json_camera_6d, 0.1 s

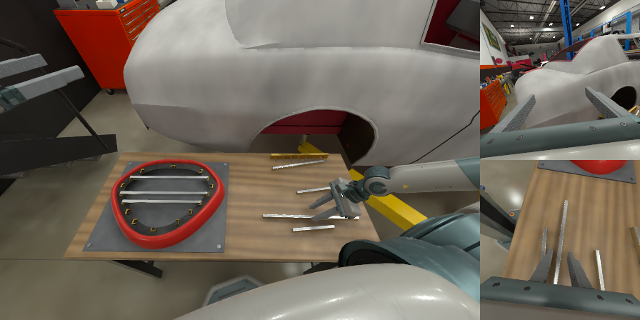R 293 207 708, -44 56 70, 2 -77 63, 38. L -431 -219 421, 43 -65 63, 90 34 -26, 128. Base. Camera 732, 0 -63 -77
{"right": {"position": [0.293, 0.207, 0.708], "rotation": [-0.900, -0.291, -0.325, 0.022, -0.773, 0.634], "gripper": 0.038}, "left": {"position": [-0.431, -0.219, 0.421], "rotation": [0.044, -0.679, -0.733, 0.903, 0.340, -0.261], "gripper": 0.128}, "base": [0.000, 0.000, 0.000]}

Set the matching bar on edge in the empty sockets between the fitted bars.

{"right": {"position": [0.292, 0.222, 0.725], "rotation": [-0.901, -0.291, -0.321, 0.025, -0.775, 0.631], "gripper": 0.038}, "left": {"position": [-0.431, -0.219, 0.421], "rotation": [0.044, -0.679, -0.733, 0.903, 0.340, -0.261], "gripper": 0.128}, "base": [0.000, 0.000, 0.000]}
